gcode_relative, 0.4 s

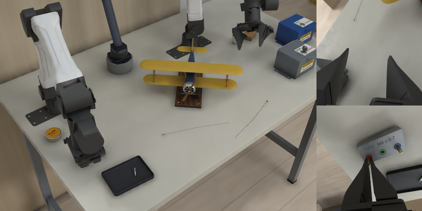R 328 -351 837, 1 -1 -100, 20 98 0, 5. L 307 360 909, 58 -45 -68, -81 -41 -42, 75. Camera 1027 -638 1665, -58 47 -66, 63 78 0

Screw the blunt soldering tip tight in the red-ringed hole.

T1 G91 G1 X1.4 Y-0.9 Z-0.1 A0.5 B-0.1 C-47.1 S4.4
